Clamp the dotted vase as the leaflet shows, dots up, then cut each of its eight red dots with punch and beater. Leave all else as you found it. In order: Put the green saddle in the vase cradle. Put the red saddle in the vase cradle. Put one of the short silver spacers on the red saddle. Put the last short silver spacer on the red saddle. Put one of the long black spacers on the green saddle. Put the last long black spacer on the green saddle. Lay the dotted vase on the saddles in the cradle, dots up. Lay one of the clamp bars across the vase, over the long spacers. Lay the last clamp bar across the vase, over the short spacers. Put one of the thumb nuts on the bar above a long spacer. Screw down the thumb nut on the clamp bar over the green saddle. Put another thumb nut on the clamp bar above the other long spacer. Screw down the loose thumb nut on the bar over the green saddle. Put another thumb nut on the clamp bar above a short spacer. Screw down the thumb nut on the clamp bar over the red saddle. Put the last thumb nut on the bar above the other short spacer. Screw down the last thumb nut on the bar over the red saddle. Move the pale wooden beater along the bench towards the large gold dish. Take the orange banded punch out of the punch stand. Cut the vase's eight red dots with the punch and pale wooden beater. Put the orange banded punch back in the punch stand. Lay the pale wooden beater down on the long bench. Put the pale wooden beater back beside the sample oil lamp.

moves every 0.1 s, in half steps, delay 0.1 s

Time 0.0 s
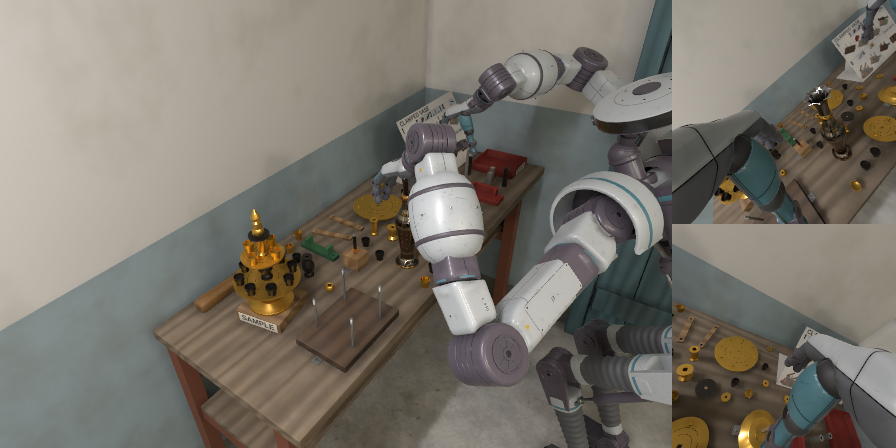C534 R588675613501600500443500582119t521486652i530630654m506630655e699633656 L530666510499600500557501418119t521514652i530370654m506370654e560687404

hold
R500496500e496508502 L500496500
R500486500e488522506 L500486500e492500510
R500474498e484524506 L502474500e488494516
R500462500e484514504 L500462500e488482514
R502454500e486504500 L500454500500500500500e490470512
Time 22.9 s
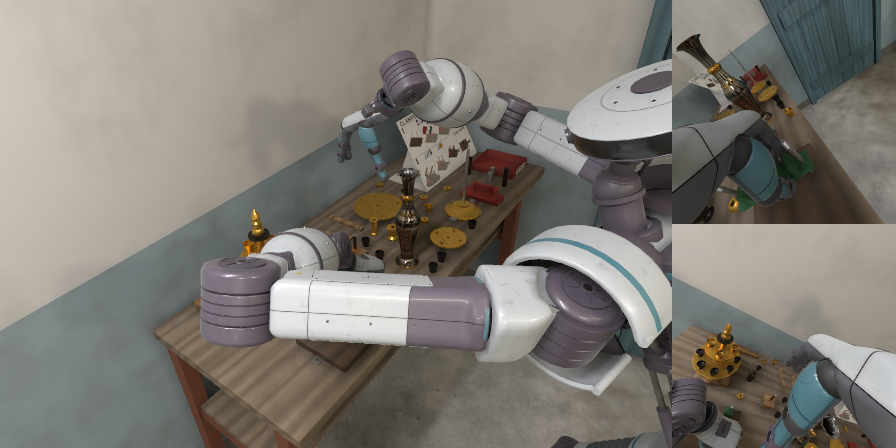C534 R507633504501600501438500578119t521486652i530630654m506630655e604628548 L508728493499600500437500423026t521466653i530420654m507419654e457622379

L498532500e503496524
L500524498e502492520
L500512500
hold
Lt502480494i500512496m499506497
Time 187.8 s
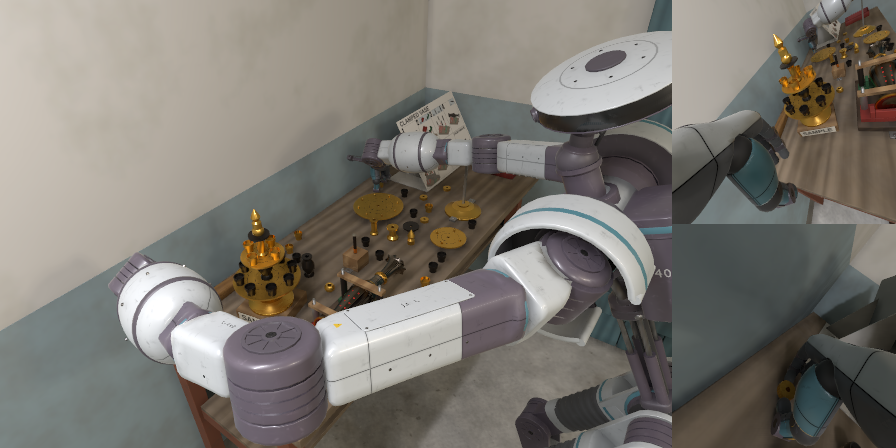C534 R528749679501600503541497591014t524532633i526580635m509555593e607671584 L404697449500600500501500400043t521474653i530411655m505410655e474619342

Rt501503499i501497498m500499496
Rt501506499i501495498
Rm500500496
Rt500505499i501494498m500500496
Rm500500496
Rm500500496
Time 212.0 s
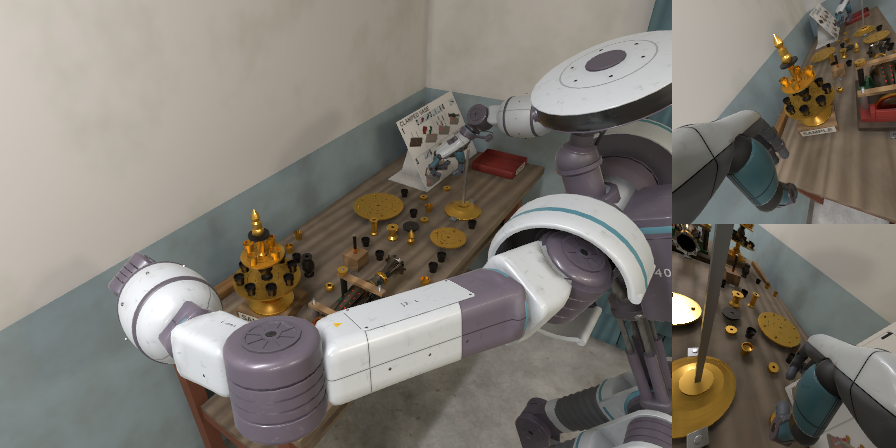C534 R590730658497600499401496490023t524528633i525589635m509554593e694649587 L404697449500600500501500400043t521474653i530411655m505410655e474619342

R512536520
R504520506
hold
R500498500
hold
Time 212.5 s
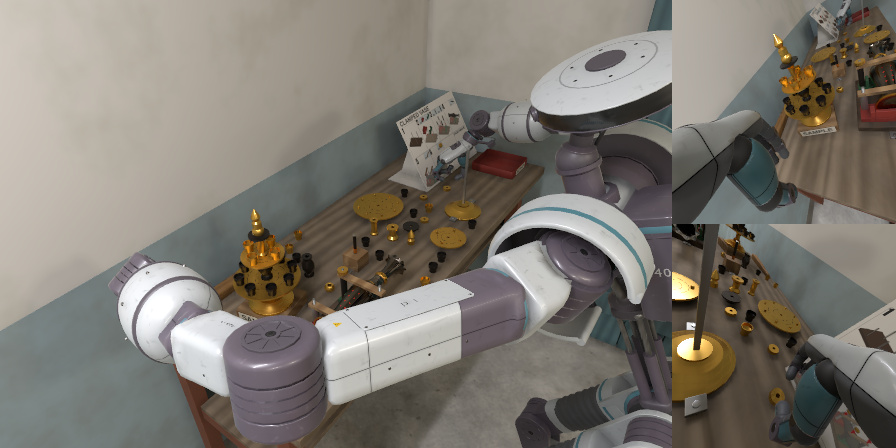C534 R594738663497600499401496490023t524528633i525589635m509554593e690652588 L404697449500600500501500400043t521474653i530411655m505410655e474619342

R498502500
R492516502502498500500
R488532502
R490542502
R496544502500500498500
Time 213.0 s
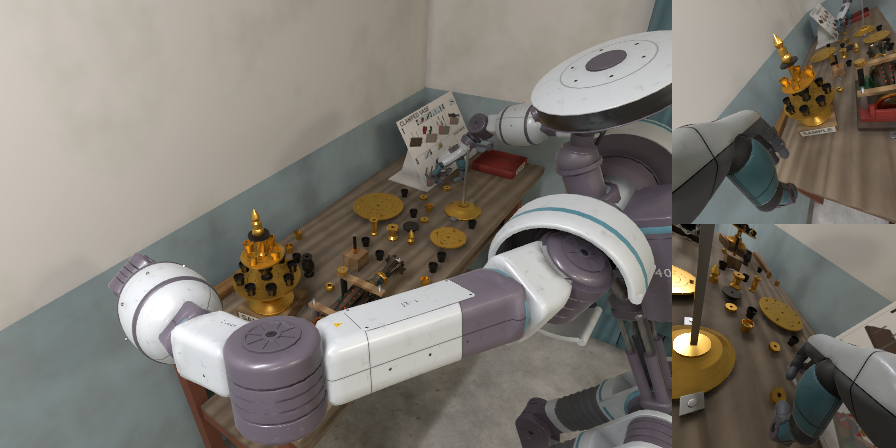C534 R593741664497600500401497489023t524528633i525589635m509554593e688654588 L404697449500600500501500400043t521474653i530411655m505410655e474619342

R498536500
R500526500
R502514500
hold
hold
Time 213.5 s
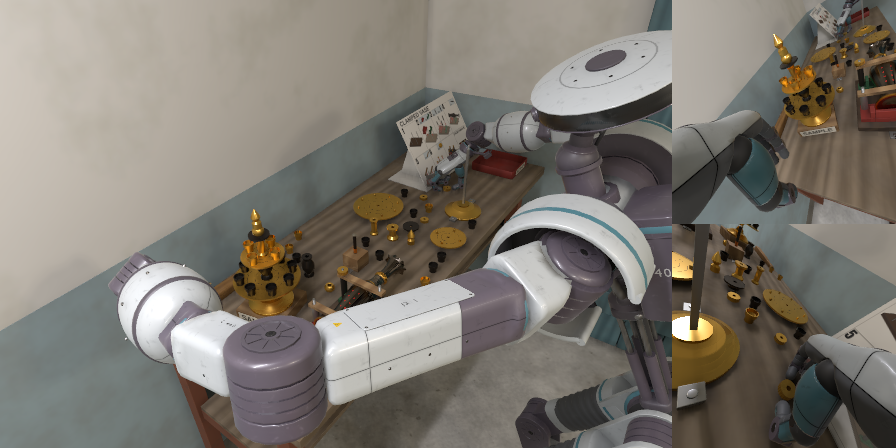C534 R593749664497600500401497489023t524528633i525588635m509554593e685658589 L404697449500600500501500400043t521474653i530411655m505410655e474619342

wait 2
R500502500
R500504500
Rt500502500i500499500
Rt500505500i500496500
hold
Ri500496500
Ri501496501
Ri501496501
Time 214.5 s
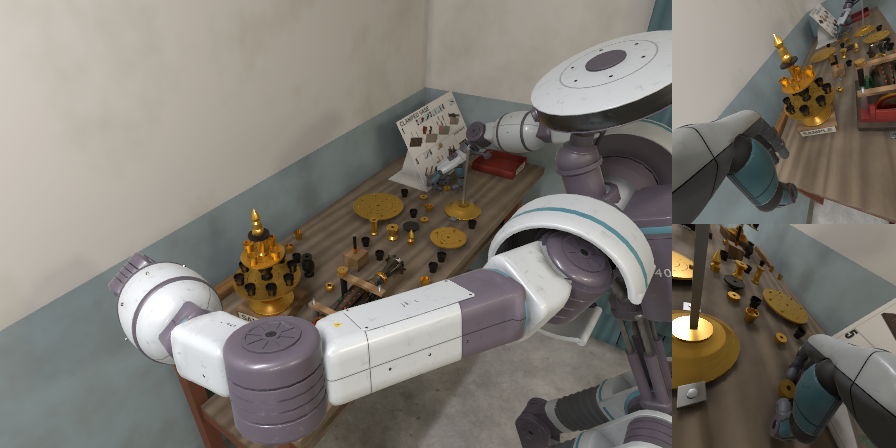C534 R593749664497600500401497490017t524532633i525585635m509554593e685658589 L404697449500600500501500400043t521474653i530411655m505410655e474619342

Rt500502501i501496501
R500504500t500503500i500495500
Rt500501500i500498500
Rt500501499i500499499m500500499
Rt500503498i500497498m500500496
Rt501505498i501495498
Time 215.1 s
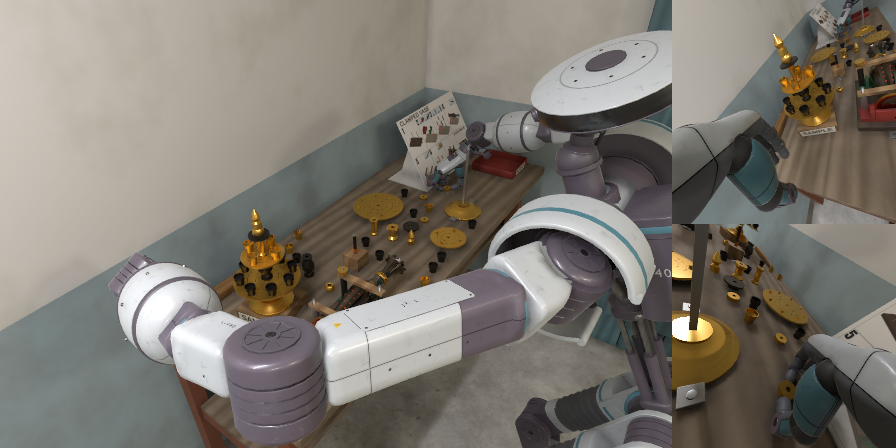C534 R592749664497600500401497490013t524534633i526580635m509554593e685658589 L404697449500600500501500400043t521474653i530411655m505410655e474619342

Rm500500496
Rt500505499i501494499m500500496
Rm500500496
Rm500500496
Ri501494498m500500496
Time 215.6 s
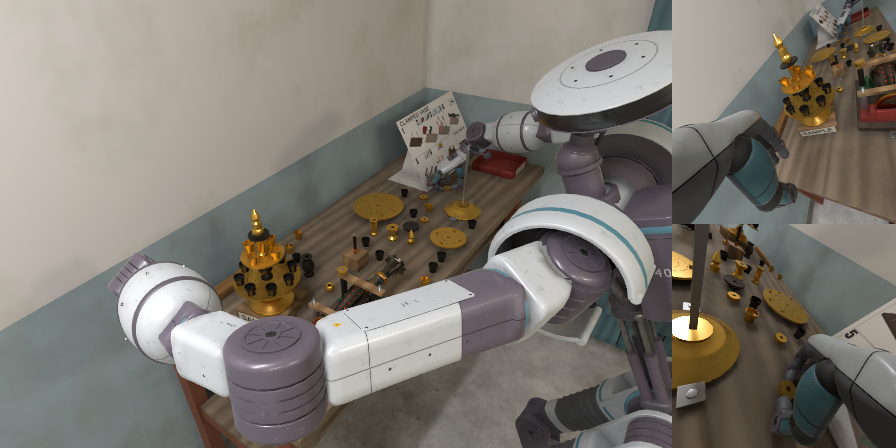C534 R592749664497600500401497490012t524535633i526579635m509555587e685658589 L404697449500600500501500400043t521474653i530411655m505410655e474619342

R500500500
R500480498m500500496
R496456492
R485432476
R477424456498500500500m500501498
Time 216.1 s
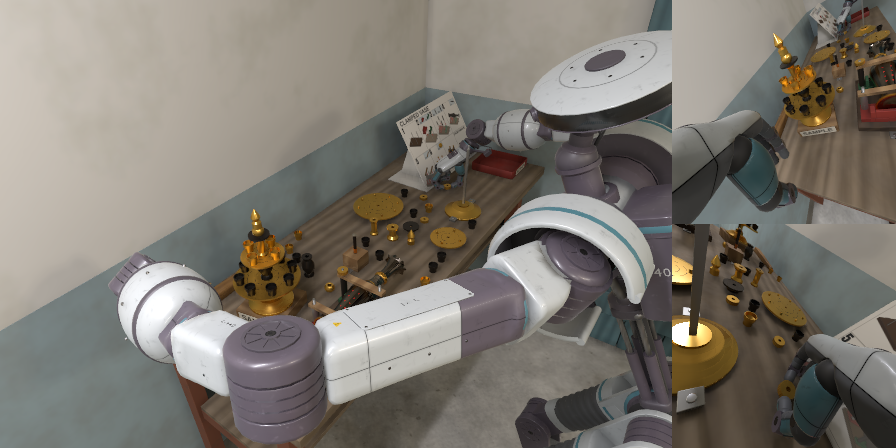C534 R592745663497600500401497490012t524535633i526579635m509555581e687656588 L404697450500600500501500400043t521474653i530411655m505410655e474619342

R467420439
R460424429496498500500
R456432421
R454436417e524472493
R454444413496496500500e516476496
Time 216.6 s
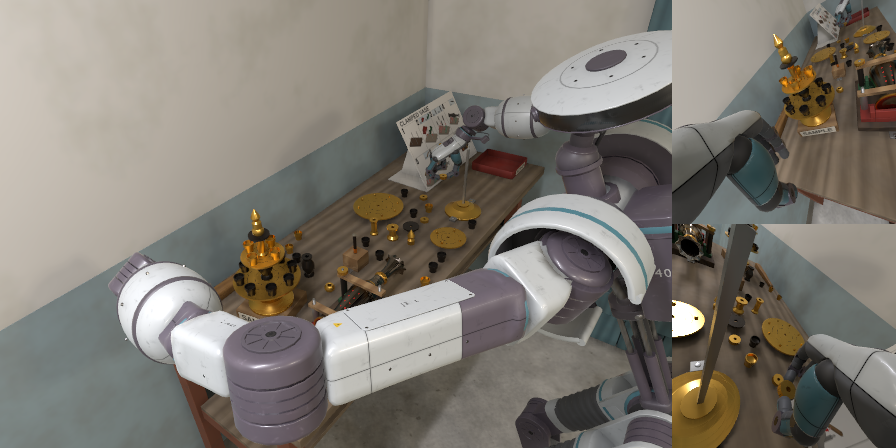C534 R583726647498600499401498489012t524535633i526579635m509556579e696648586 L404697449500600500501500400043t521474653i530411655m505410655e474619342

R452450409e510482498
R452458405496496502500e508488498
R452462403498496502500e502492500
R450466401498496500500e496494502
R450472401498496500500
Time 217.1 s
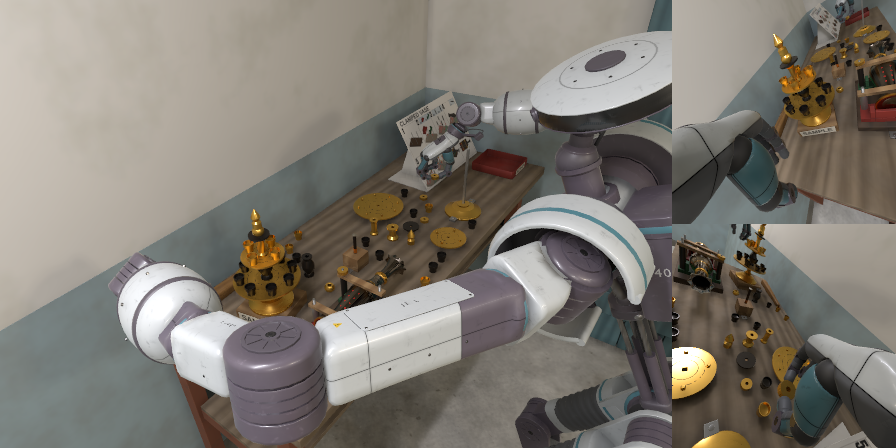C534 R571713623498600498401498486012t524535633i526579635m509556579e699643585 L404697449500600500501500400043t521474653i530411655m505410655e474619342

R452478399498496500500
R452482397498494502500
R452484397498494502500
R452486397498496500500
R454488397498496500500e466506513
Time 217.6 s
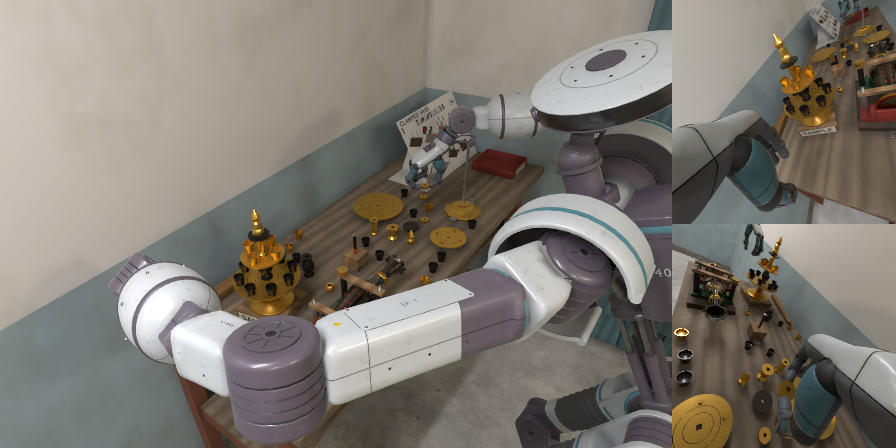C534 R558707596498600497402498482012t524535633i526579635m509556579e696644587 L404697449500600500501500400043t521474653i530411655m505410655e474618342

R454492395498494500500e462506515
R454494395498494502500e456510515
R454496393498494502500e450516515
R454496395500494500500e444514517
R456498395500494500500
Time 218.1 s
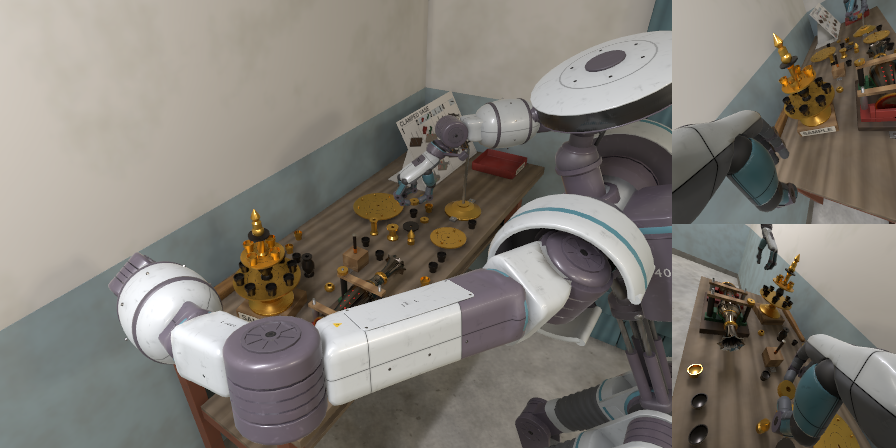C534 R546705568498600497402497478012t524535633i526579635m509556579e685647591 L404697449500600500501500400043t521474653i530411655m505410655e474619342

R456498395500494500500
R458498393500494502500
R458500393500494502500
R458500393500494500500e410524508
R458498393500494500500e404522506
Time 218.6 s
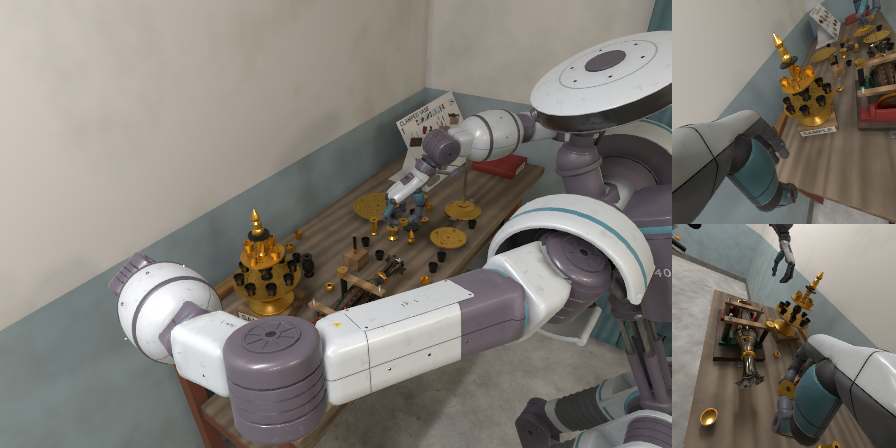C534 R535704540498600498404497473012t524535633i526579635m509556579e666653594 L404697449500600500501500400043t521474653i530411655m505410655e474619342

R458498393500494502500e400522500
R460500391500494502500
R460498393502494500500
R462500393502494500500
R460498393500494500500t501506498e385520479
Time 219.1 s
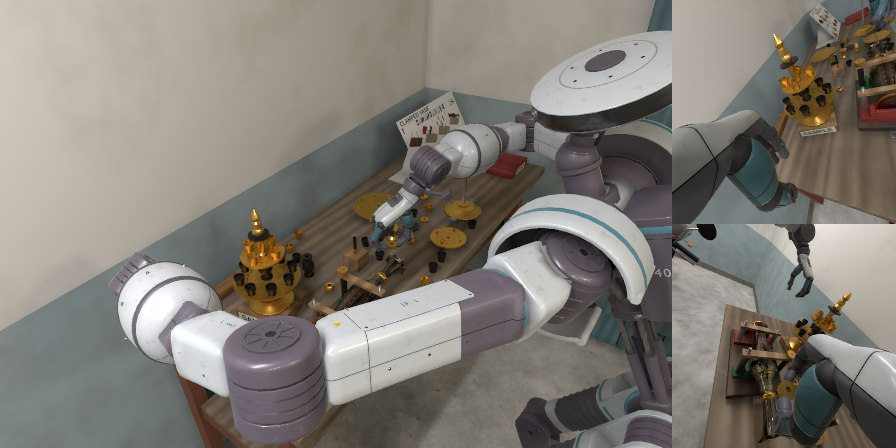C534 R524704512498600498405498468012t524535633i526579635m509556579e638659594 L404697449500600500501500400043t521474653i530411655m505410655e474619342

R464498397500494502500e391516472
R468498409502494502500
R479508438
R489516466500498500500
R498514488
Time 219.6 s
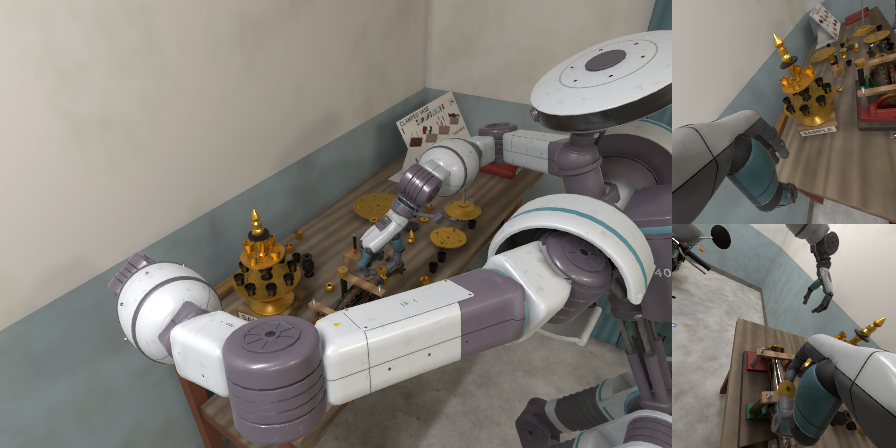C534 R515704488498600500407498464012t524535633i526579635m509556579e612664588 L404697449500600500501500400043t521474653i530411655m505410655e474618342

hold
R500500502
hold
hold
R498512500498500500500
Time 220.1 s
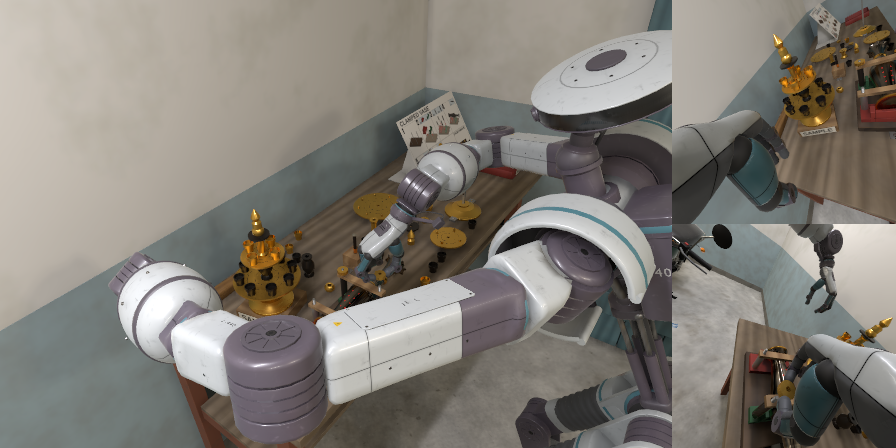C534 R514706486498600500407498463012t524535633i526579635m509556579e611666587 L404697449500600500501500400043t521474653i530411655m505410655e474618342

R498524502
R500528502496500498500
R500522502
R500518500
R500514500
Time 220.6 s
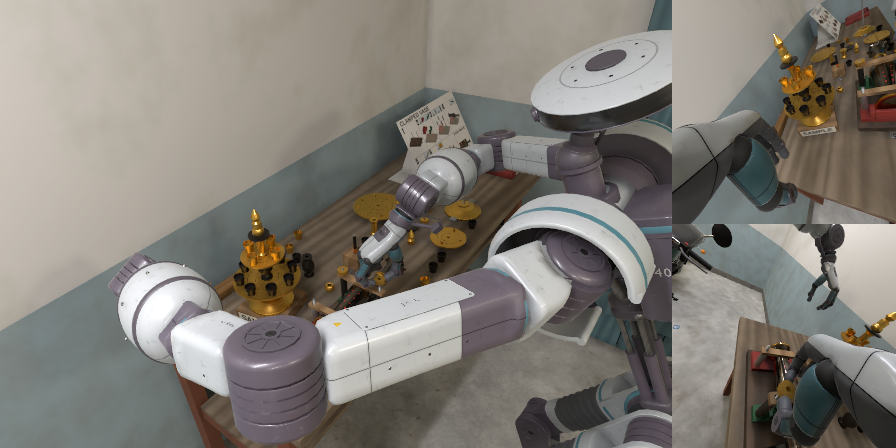C534 R514711486499600497407498463012t524535633i526579635m509556579e613669586 L404697449500600500501500400043t521474653i530411655m505410655e474618342

R500510500
R500508500
R500506500
hold
hold
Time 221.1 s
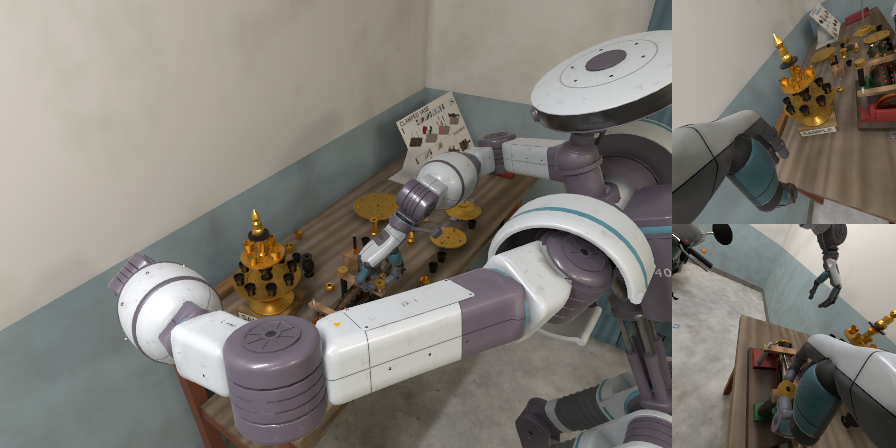C534 R514714486498600497407498463012t524535633i526579635m509556579e613671586 L404697449500600500501500400043t521474653i530411655m505410655e474618342

hold
R500504500
R500510500
R500512500
R500508500e500498502
R500504500
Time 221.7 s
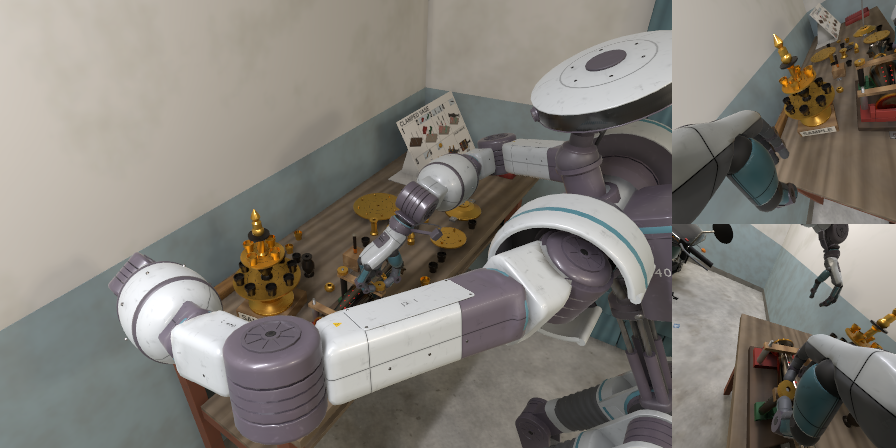C534 R514716486499600497407498463012t524535633i526579635m509556579e614672586 L404697449500600500501500400043t521474653i530411655m505410655e474618342

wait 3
Rt501503499i500497499
Rt499500500i500499500
Rt500499500i500501500
Rt500499500
Rt500499500i500501500
Rt500498500i500501500
Rt500495501i499504500
hold
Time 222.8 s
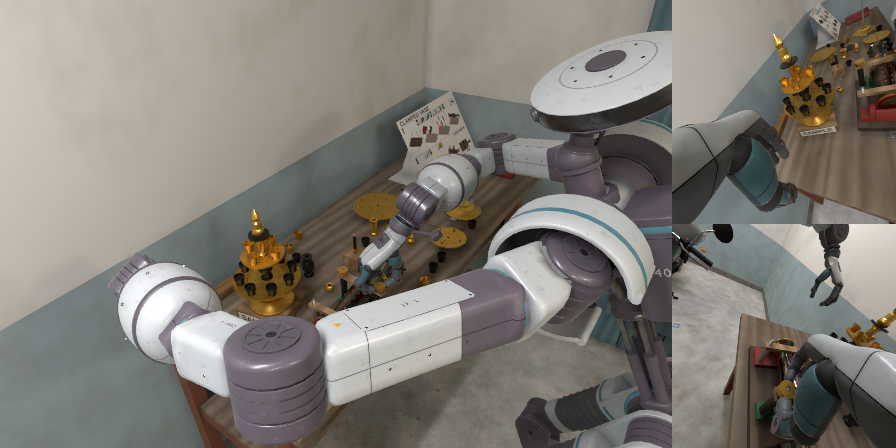C534 R514716486498600497407498463015t524533633i526581635m509556579e614672586 L404697449500600500501500400043t521474653i530411655m505410655e474619342

Rt500498500m500499503
Rt500501499m500499507
R512500490502500500500i500501500m500498509
R531500467504500498500t500501500m500499509
R532500481506500496500m500500507
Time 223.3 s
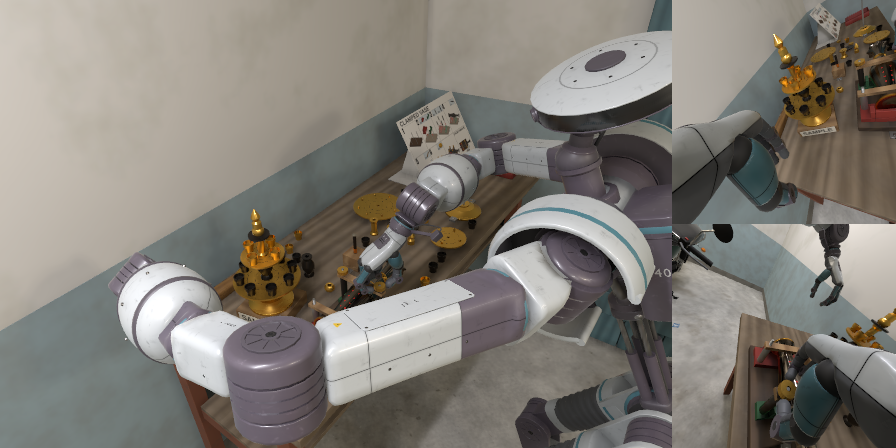C534 R515716486498600498407498463019t524530633i525585635m509554585e613672586 L404697449500600500501500400043t521474653i530411655m505410655e474619342

R509500534504500498500
R479498566
R457500567e514476512
R455502529i500493499m500500501e484486498
R463500477e456504485
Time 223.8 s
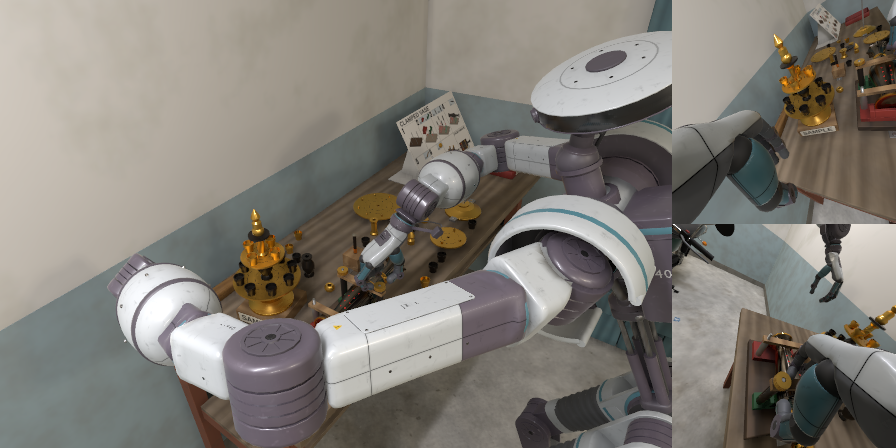C534 R514716492500600500407500463020t524531633i525587635m509554592e616669587 L404697449500600500501500400043t521474653i530411655m505410655e474619342

R489500436e447518477
R520500422e459522477
R543498437i500501500e486518488
R549500469t508507498e512510500
R534500521t502503499
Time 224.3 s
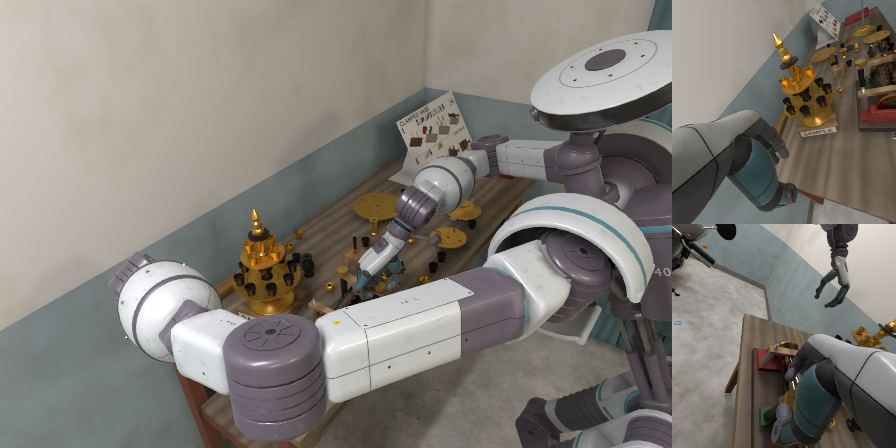C534 R515716481500600500407500463020t522529634i525585635m509554593e608672583 L404697450500600500501500400043t521474653i530411655m505410655e474618342

R507500564t500501500
R480500576
R455500565i500497499
R453502527t500499500i500492498
R463500475i500497499e454502485
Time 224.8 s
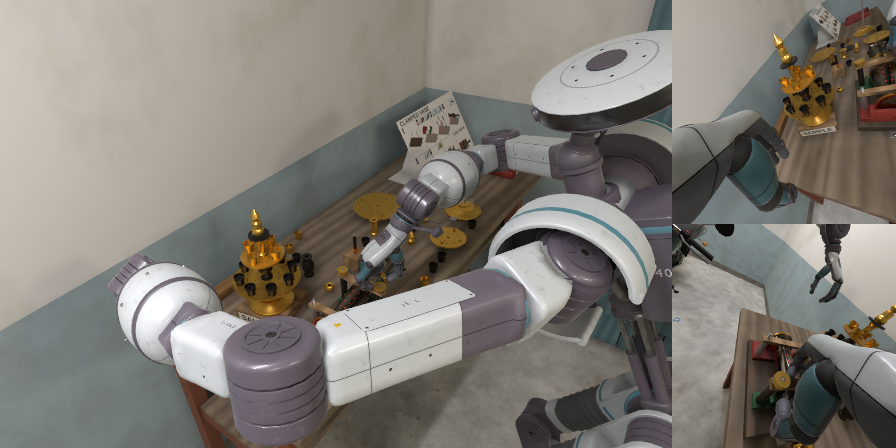C534 R514716492500600500407500463019t524531633i525588636m509554593e616669587 L404697449500600500501500400043t521474653i530411655m505410655e474618342

R491500438i500499500e448510479
R520500422i500501500e458518479
R545500435
R549500465t508505498
R532500519t503502499
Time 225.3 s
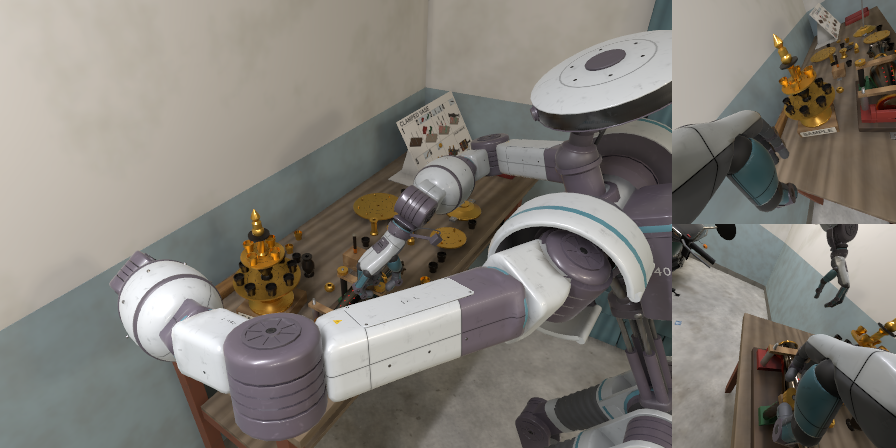C534 R515716481500600500407500463020t522529634i525585635m509554593e608672584 L404697450500600500501500400043t521474653i530411655m505410655e474618342

R507500562t501501499
R482500576
R457500565t499500500e512476512
R455502527i500492498
R463500475i500497500
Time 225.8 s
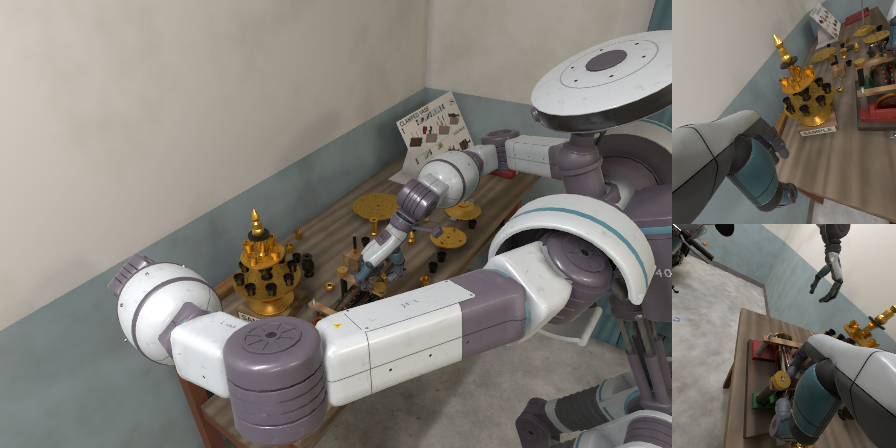C534 R514716492500600500407500463019t525531633i525588635m509554593e616669587 L404697449500600500501500400043t521474653i530411655m505410655e474618342

R489502436i500499500
R520500422i500501500
R545500437i500501500e484516488
R551500463t509504498e508508500
R532498515t504502499e536492515
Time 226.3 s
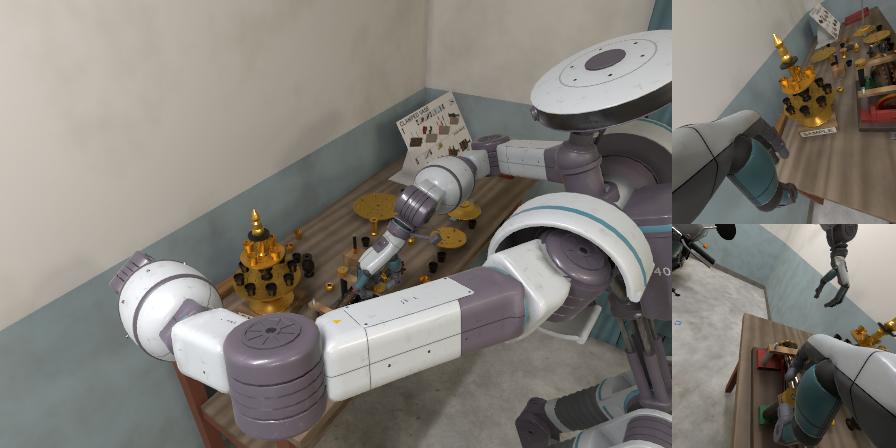C534 R515716481500600499407500463020t522530634i525586635m509554593e608672584 L404697450500600500501500400043t521474653i530411655m505410655e474618342

R507500562t501500500e555480525
R480502576e542478521
R455500565e512482510
R455502529i500493499e484492498
R463500475
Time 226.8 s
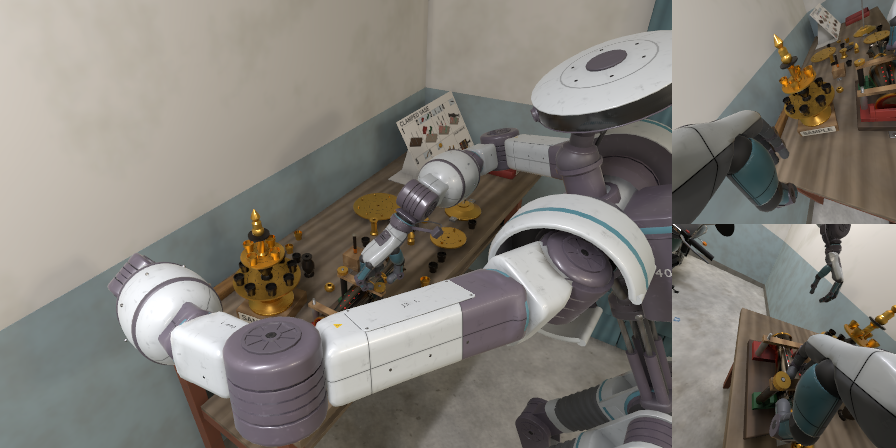C534 R514716492500600500407500463019t525531633i525587635m509554593e616668587 L404697449500600500501500400043t521474653i530411655m505410655e474618342

R491502436i500499500
R520498422
R545500437
R549500467t508505498
R532500519e538488517
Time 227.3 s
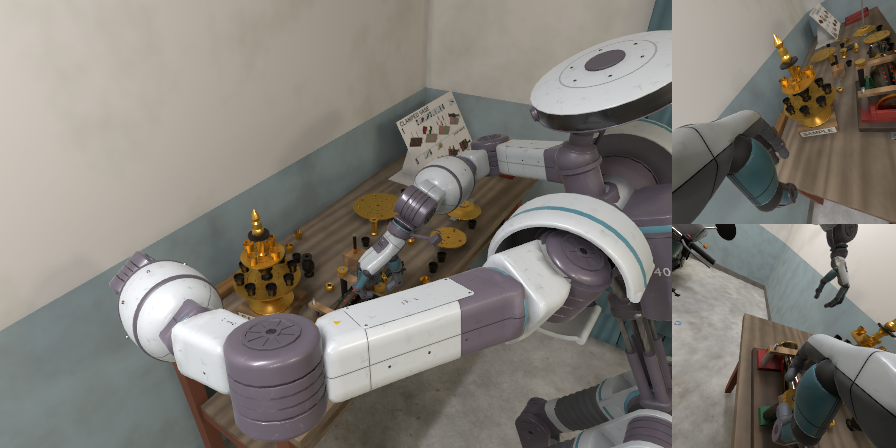C534 R515716481500600500407500463020t523529634i525585635m509554593e608672584 L404697450500600500501500400043t521474653i530411655m505410655e474619342

R507500562t500501500
R480500574
R457500565
R455502529i500493498
R463502477
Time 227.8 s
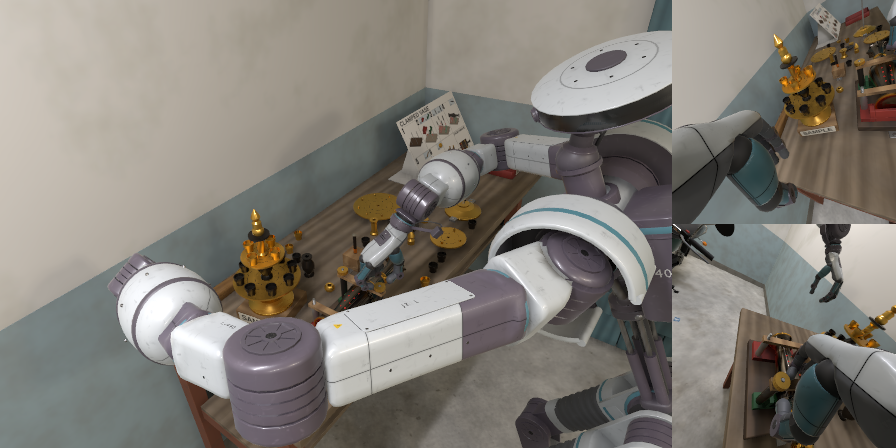C534 R514716492500600500407500463019t524531634i525587636m509554593e616669587 L404697449500600500501500400043t521474653i530411655m505410655e474619342

R489502436i500500499e447512477
R520500422i500501500e458514479
R545498437t504503499e484514488
R551500465t509505497
R532498517
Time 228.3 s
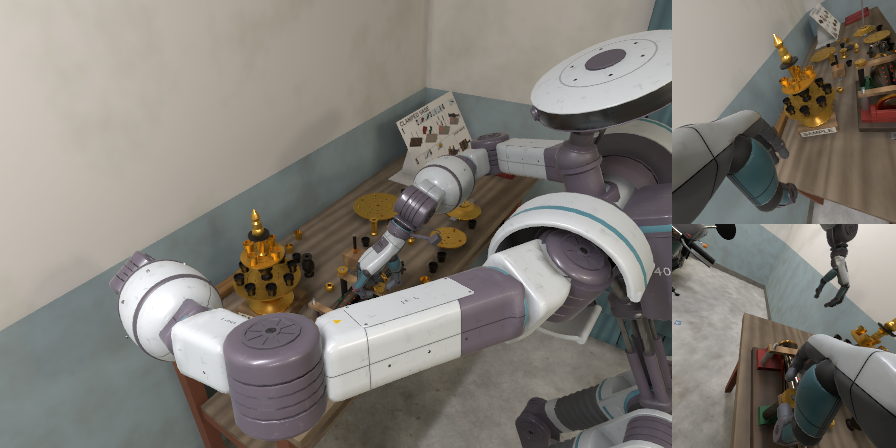C534 R515716481500600499407500463020t522529634i525586635m509554593e608671584 L404697450500600500501500400043t521474653i530411655m505410655e474618342

R507500562t501500500
R480500576
R457502565t500499501
R465502525i500493498e490490500
R493500470i500497500e472502491
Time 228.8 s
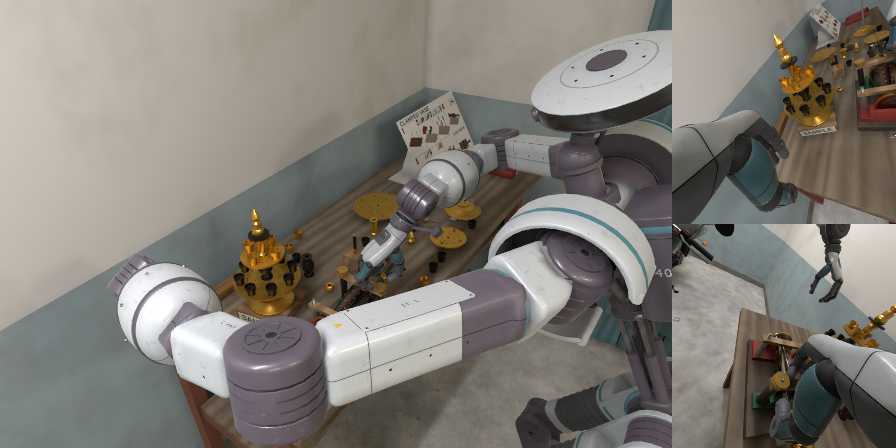C534 R514716492500600500407500463020t525531633i525588635m509554593e616669587 L404697449500600500501500400043t521474653i530411655m505410655e474618342

R513500450i500499500
R511500468
R504498492
hold
hold
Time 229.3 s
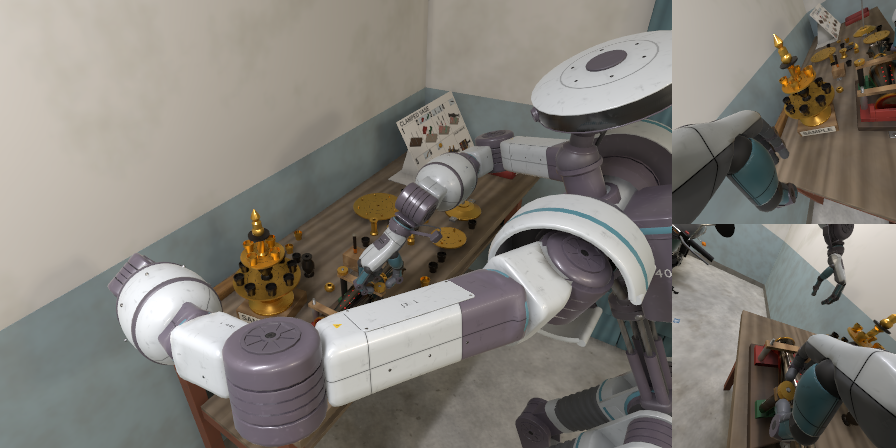C534 R514716486500600500407500463019t525530634i525585635m509554593e612670586 L404697449500600500501500400043t521474653i530411655m505410655e474618342

hold
R520500478
R535500467
R524500505
R495500556
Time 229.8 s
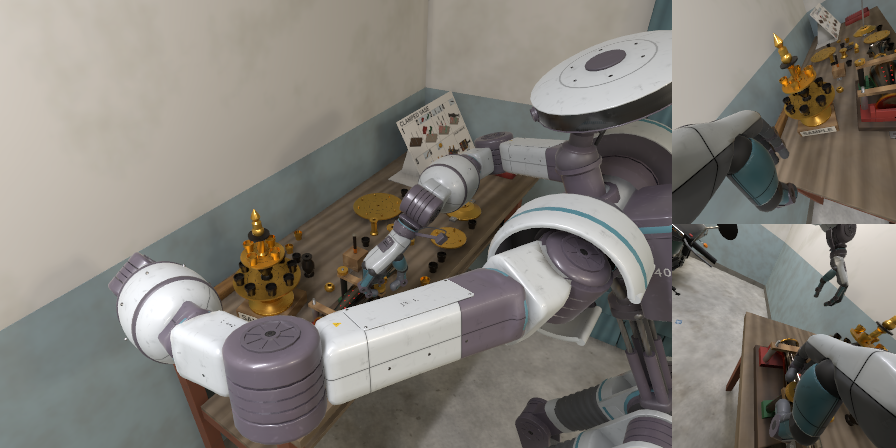C534 R518716483500600500407500463019t525530634i525585635m509554593e612671585 L404697449500600500501500400043t521474653i530411655m505410655e474618342

R467500567e524474517
R451502553
R458502503i500495499
R473500457i500499500
R504500428
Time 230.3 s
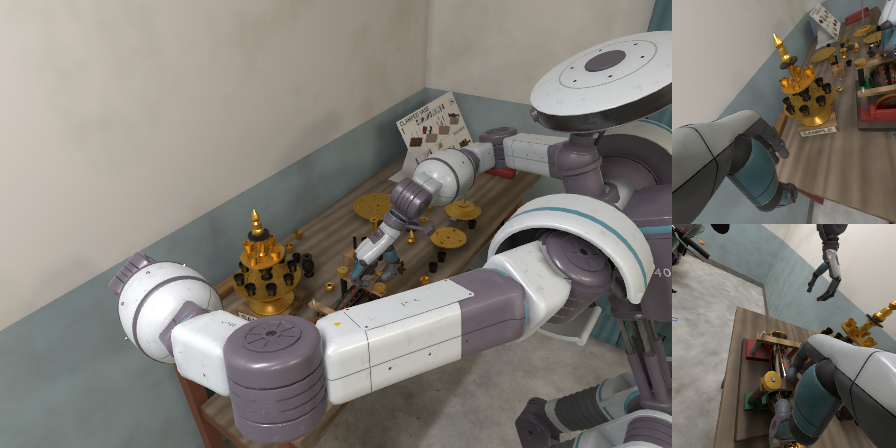C534 R511716492500600500407500463019t525530634i525585635m509554593e613668587 L404697450500600500501500400043t521474653i530411655m505410655e474619342

R532498425e470518483
R549500449t507504498e498512494
R544500493t505505497e524500507
R523502544t501501499
R496500574
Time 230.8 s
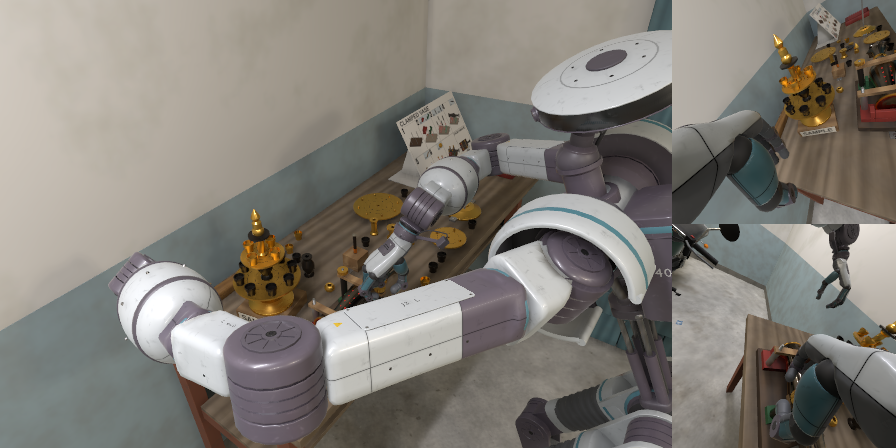C534 R518716480500600500407500463018t525531633i525585635m509554593e610671585 L404697449500600500501500400043t521474653i530411655m505410655e474618342

R466500571t499499501
R451502553
R458502501i500495498
R475500455i500499500e448506481
R506500426e452512479
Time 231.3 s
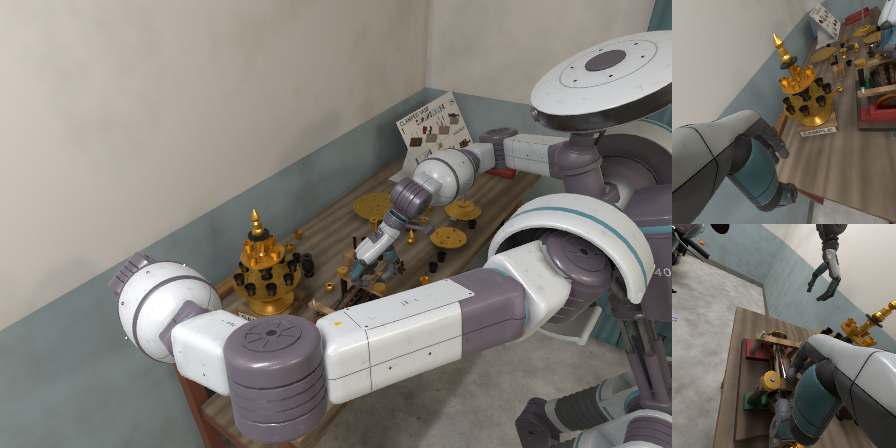C534 R511716492500600500407500463019t524531634i525585635m509554593e613668587 L404697450500600500501500400043t521474653i530411655m505410655e474619342

R532498425e470516483
R549500449t507503498i500501500
R544500491t506504497
R521500544t501501499
R496500574
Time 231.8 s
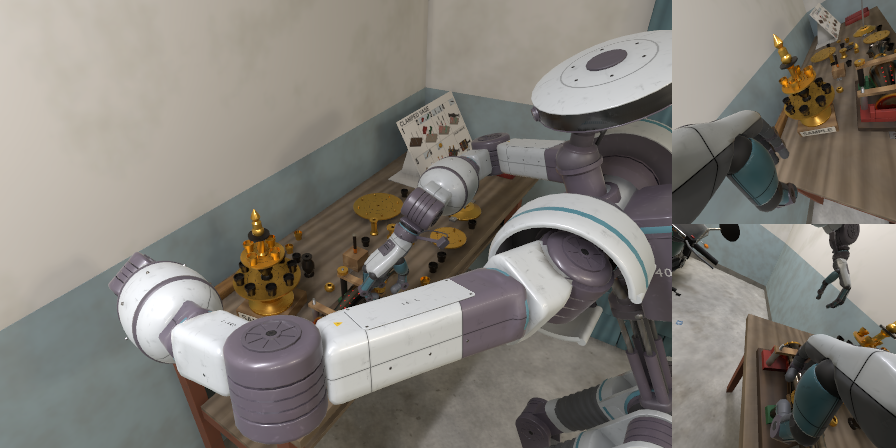C534 R518716480500600500407500463019t524531633i525586635m509554593e610671585 L404697449500600500501500400043t521474653i530411655m505410655e474618342

R468500573
R451502551i500493499
R458500499i500494499e466496493
R475500453i500499500e448506481
R506500428e451516477
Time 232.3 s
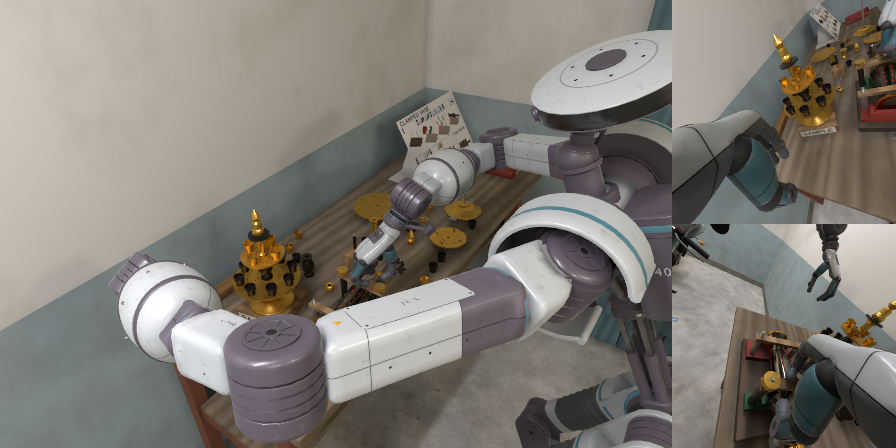C534 R511716492500600500407500463019t524531633i525585635m509554593e613668587 L404697450500600500501500400043t521474653i530411655m505410655e474619342

R532498427e470518481
R549500449
R542500491t505504499
R521502542t501501500
R496500574
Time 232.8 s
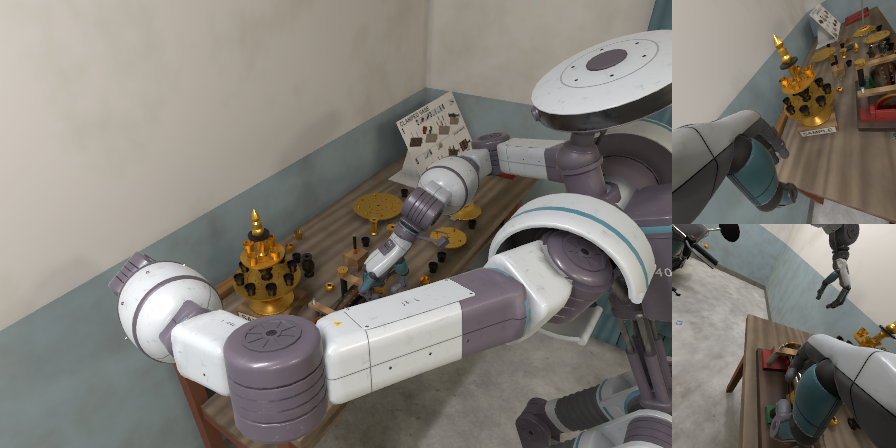C534 R518716480499600500407500463019t524531633i525586635m509554593e610671585 L404697449500600500501500400043t521474653i530411655m505410655e474618342

R468498573
R451502553e498482506
R458502501i500494498e468496493
R473500455i500499499e448510481
R504498426e451518477
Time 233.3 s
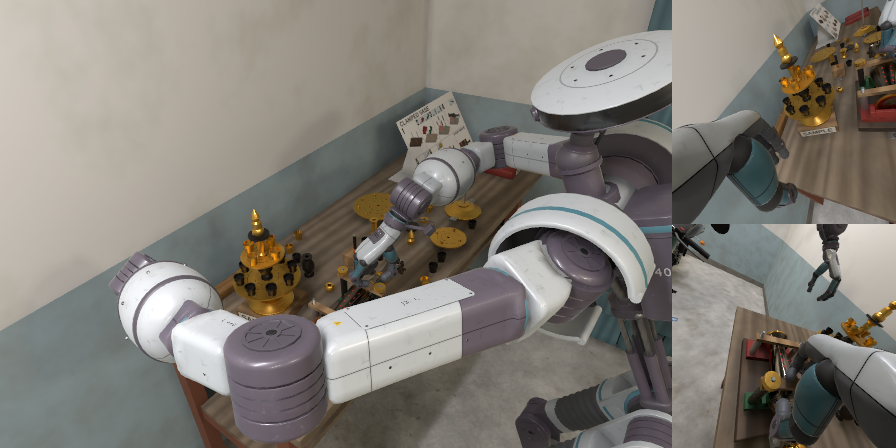C534 R511716492500600500407500463018t525531633i525586635m509554593e613667587 L404697450500600500501500400043t521474653i530411655m505410655e474619342

R534498427e470520481
R551500447t508503499e498516494
R548500481
R521500540t503501499
R496502574t501500500
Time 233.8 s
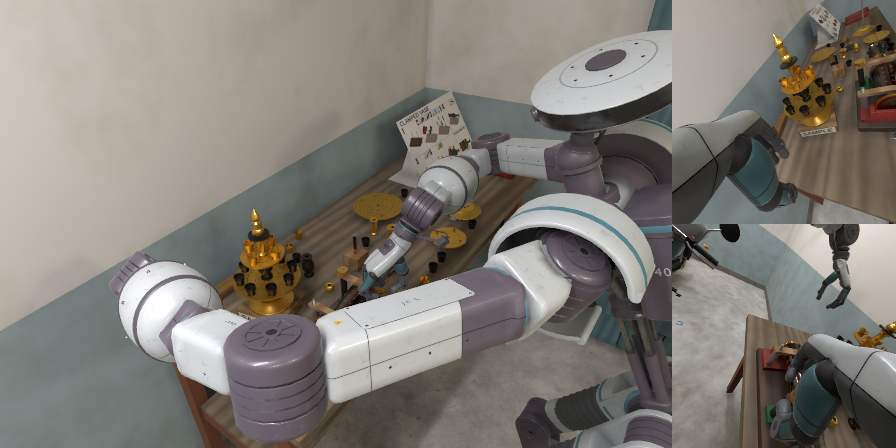C534 R517716480500600500407499463019t523531633i525586635m509554593e610671585 L404697450500600500501500400043t521474653i530411655m505410655e474618342

R468500573
R445502565i499497500
R454504511t499500500i499494499e470496493
R473502459e448506481
R504498426i499500500e451516477
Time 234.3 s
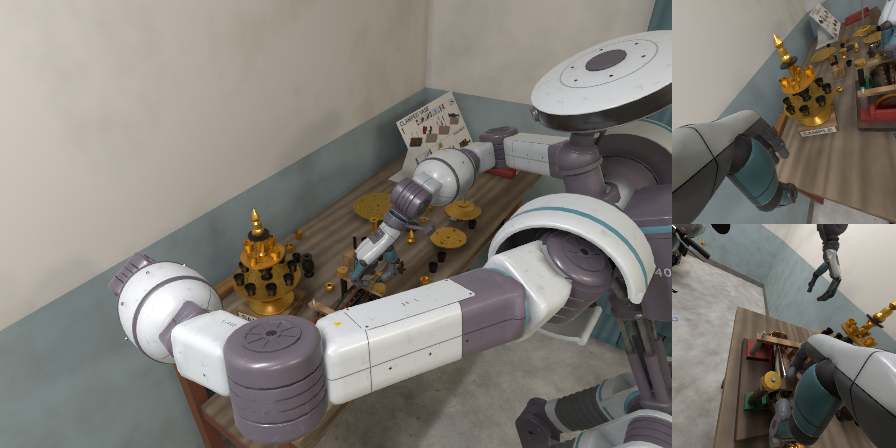C534 R511716492500600500407500463019t525531633i526586635m509554593e613667587 L404697450500600500501500400043t521474653i530411655m505410655e474619342

R534498423e470520481
R551498449t507504499
R546500487t509505497
R521500542t502501499
R496502572
